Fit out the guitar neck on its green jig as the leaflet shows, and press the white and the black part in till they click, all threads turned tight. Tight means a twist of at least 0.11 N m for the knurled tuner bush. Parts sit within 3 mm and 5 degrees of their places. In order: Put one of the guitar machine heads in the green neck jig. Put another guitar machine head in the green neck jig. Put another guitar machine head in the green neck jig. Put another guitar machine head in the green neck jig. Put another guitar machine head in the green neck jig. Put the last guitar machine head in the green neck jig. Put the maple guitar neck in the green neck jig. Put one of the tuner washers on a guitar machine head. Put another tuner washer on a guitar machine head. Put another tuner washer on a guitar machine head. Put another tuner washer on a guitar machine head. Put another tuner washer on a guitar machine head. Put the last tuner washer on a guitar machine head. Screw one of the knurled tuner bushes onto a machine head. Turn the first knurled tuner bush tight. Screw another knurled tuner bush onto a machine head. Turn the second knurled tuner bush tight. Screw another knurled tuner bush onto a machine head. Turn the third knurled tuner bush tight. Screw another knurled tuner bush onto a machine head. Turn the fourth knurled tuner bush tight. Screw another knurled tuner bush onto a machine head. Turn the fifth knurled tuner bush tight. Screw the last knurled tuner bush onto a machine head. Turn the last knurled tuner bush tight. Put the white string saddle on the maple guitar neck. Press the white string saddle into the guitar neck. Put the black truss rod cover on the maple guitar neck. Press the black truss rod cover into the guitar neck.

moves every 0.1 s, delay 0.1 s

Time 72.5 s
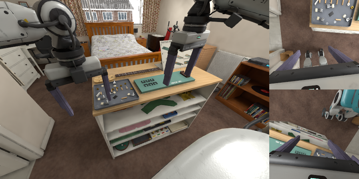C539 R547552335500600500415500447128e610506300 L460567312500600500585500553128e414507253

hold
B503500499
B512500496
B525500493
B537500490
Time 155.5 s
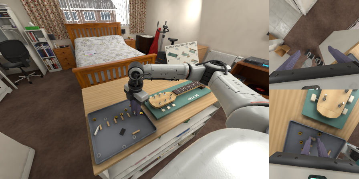C539 R503611336500600500563500423025e578543330 L384567264500600500518500598128e378516191

R500502500
R500502500
hold
hold
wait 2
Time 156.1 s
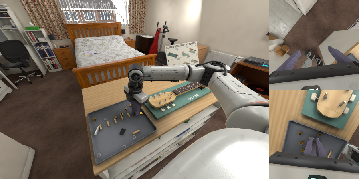C539 R503612336500600501564501423015e578544330 L384567264500600500518500598128e378516191

R500494500
R500485500
R500471500
R503462501
R511466506
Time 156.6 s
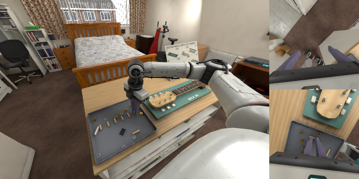C539 R503603336500600501564501423015e578540330 L384567264500600500518500598128e378516191

R522478512
R535489518
R545497523e537497485
R549500525e538498481
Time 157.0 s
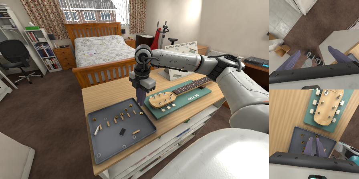C539 R515594342500600500563500423015e590537325 L384567264500600500518500598128e378516191

R550500526e534499480
R550501526e531500480
R549500526e526499481
R547500524
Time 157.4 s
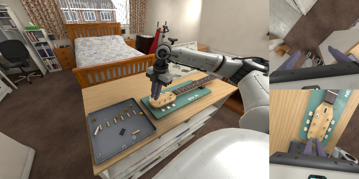C539 R537595353499600500564500423015e604537316 L384568264500600500518500598128e378516191

R543500522
R531500516
R518500509
hold
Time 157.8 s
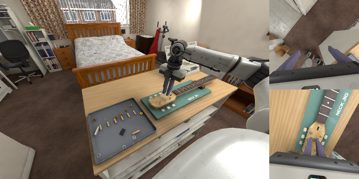C539 R553595361499600500564500423015e609537312 L384568264500600500518500598128e378516191

R502500501
hold
hold
R501500498
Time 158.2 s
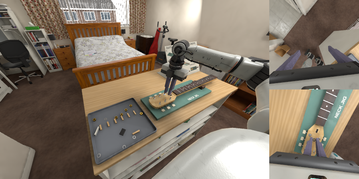C539 R554595362500600500564500423015e609537311 L384568264500600500518500598128e378516191

R503500495
R508502490
R511504487
R509506489
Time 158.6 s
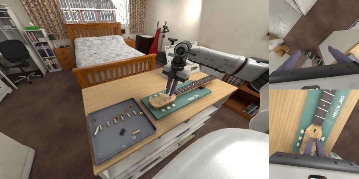C539 R557595358500600501563501423015e613537308 L384568264500600500518500598128e378516191

R505507493
R502508497499500500500
R501509499
R500510500
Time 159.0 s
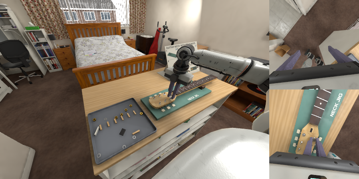C539 R558599356500600500563500423015e614538306 L384568264500600500518500598128e378516191

R500510500
R500507500
R500504500
hold
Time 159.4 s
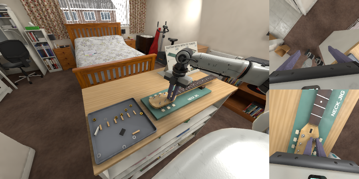C539 R558602356500600500563500423015e614538306 L384568264500600500518500598128e378516191

hold
hold
R500500500500500500511
hold
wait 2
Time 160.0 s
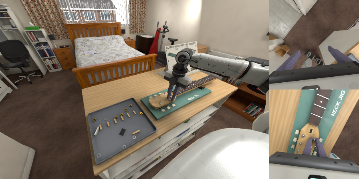C539 R558602356500600500563500423026e614538306 L384568264500600500518500598128e378516191

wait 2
R500496500
R500489500
R496483499
R489482497500498500500
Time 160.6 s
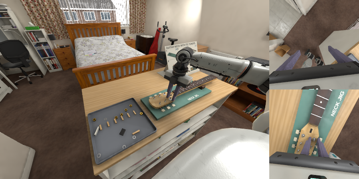C539 R558599356500600500563500423026e614538306 L384568264500600500518500598128e378516191

R477487493500495500500
R461494489500491500500
R451498487500489500500
R447500486500489500500e470499527
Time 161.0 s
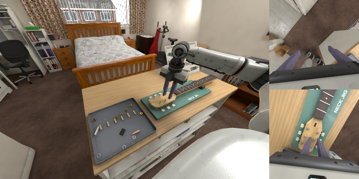C539 R545594353500600500571500429026e606538314 L384568264500600500518500598128e378516191

R446500485500488500500e467498526
R446500484500488500500e463498525 Le500501500
R447501484500488500500
R446500485500489501500
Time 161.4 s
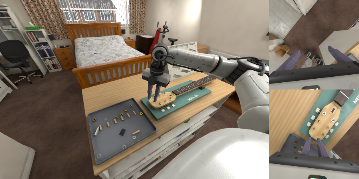C539 R522595346501600500582500443026e590537325 L384568264500600499518500598128e378516191

R446500485499489501500
R447500485499488501500
R447500485500488500500
R446500485501488500500
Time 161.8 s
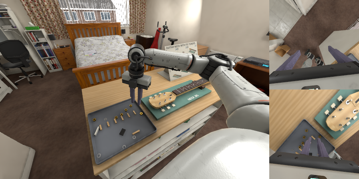C539 R498595340500600499591499458026e569538333 L384568264500600500518500598128e378516191

R446501485500488501500e450496505 Le500501500
R447502486500488501500
R448508486500489501500
R451521486500490501500
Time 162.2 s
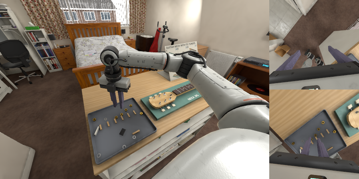C539 R475595333501600500597499476026e546537333 L384567264500600500518500598128e378516191

R463528490501492501500
R478528495501495501500
R491521498500498501500
hold
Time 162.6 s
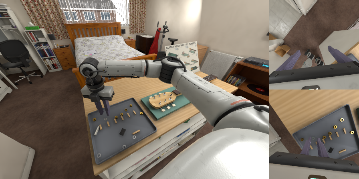C539 R461606330501600500599499486026e535542331 L384567264500600500518500598128e378516191

R500502500
R500500500
hold
hold
R500503500
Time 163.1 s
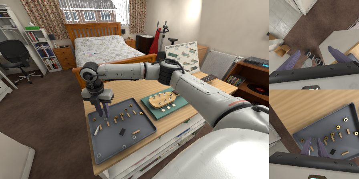C539 R461607330500600500599500486026e536542331 L384567264500600500518500598128e378516191

R500507500
R500513499
R500516499
R500513498
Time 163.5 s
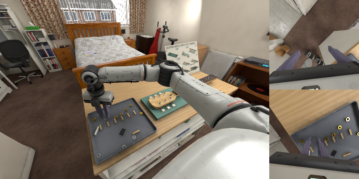C539 R461612329500600500599500486026e536545331 L384567264500600500518500598128e378516191

R500506497500500500486
R500502498
R500502499
hold
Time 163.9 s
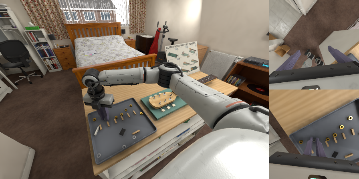C539 R460614329500600500599500486014e535545331 L384567264500600500518500598128e378516191

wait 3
R500495500
R501485500
R507470503
R517461507
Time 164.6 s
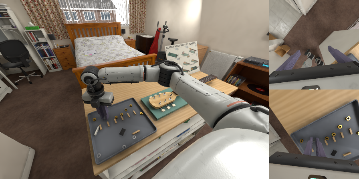C539 R462607329500600500599500486014e537542332 L384567264500600500518500598128e378516191

R531463513
R544471518
R550484520
R552495520
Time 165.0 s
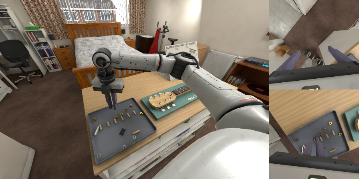C539 R479594336500600500599501485014e554537334 L384567264500600500518500598128e378516191

R552500520
R552501521
R552501521
R552500521
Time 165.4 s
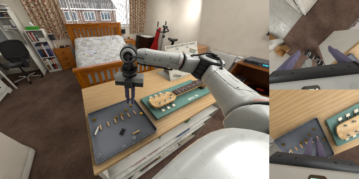C539 R502595345500600500599500486014e575538331 L384567264501600500518500598128e378516191

R551500521
R551500520
R552500520
R551500520
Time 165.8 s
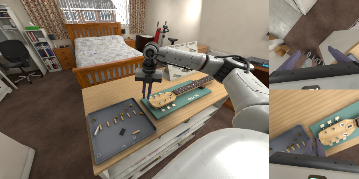C539 R525595353500600500599500486014e593538324 L384567264500600500518500598128e378516191

R545500518
R537500515
R522500510
R509500504
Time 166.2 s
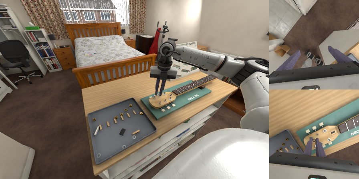C539 R540595360500600500599500486014e602538318 L384567264500600500518500598128e378516191

hold
hold
hold
R501501503
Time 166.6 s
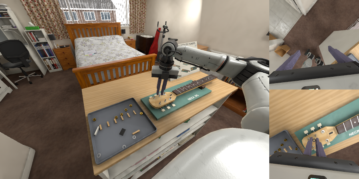C539 R541595360500600500599500486014e602538318 L384567264500600500518500598128e378516191

R503501505
R504504508e501497500
R505507509
R503507507
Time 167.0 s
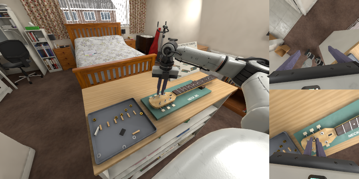C539 R543597363500600500599500486014e602538318 L384568264500600500518500598128e378517191

R501508503
R500508501
R500509500
R500509500
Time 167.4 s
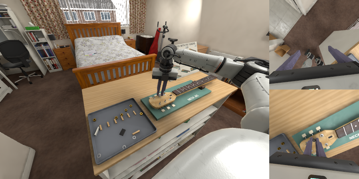C539 R543601364500600500599500486014e602539318 L384568264500600500518500598128e378517191

R500509500
hold
hold
R500500500
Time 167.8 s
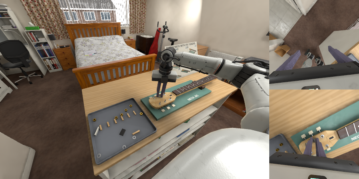C539 R543603364500600500599500486014e602540318 L384568264500600500518500598128e378517191

hold
hold
R500500500500500500511
hold
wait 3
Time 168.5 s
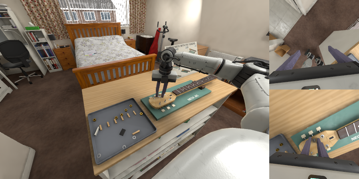C539 R543603364500600500599500486025e602540318 L384568264500600500518500598128e378517191

hold
R500496500
R500488500
R498483496500499500500
R494482491500497500500
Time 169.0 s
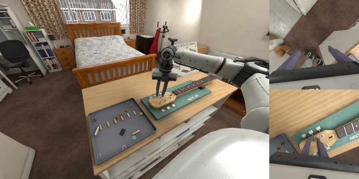C539 R543599363500600500599500486025e602539318 L384568264500600500518500598128e378517191

R487486480500495500500
R478494466500492500500
R472499457500490500500
R470500454500489500500
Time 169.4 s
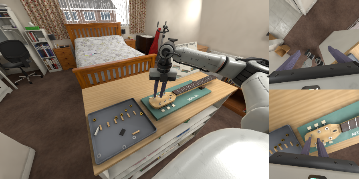C539 R534595350500600501600500497025e601538318 L384568264500600500518500598128e378517191

R470500454499489500500
R470501453499488500500e484497510 Le501500500
R469501453499488500500
R469500453499489501500
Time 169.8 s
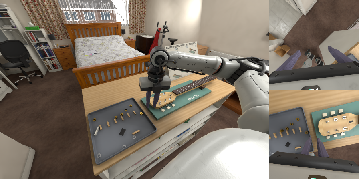C539 R520594330501600501599499515025e594537323 L384567264500600500518500598128e378516191

R469501453499489501500
R470503453499489500500
R471511456499489500500
R474523460499490500500
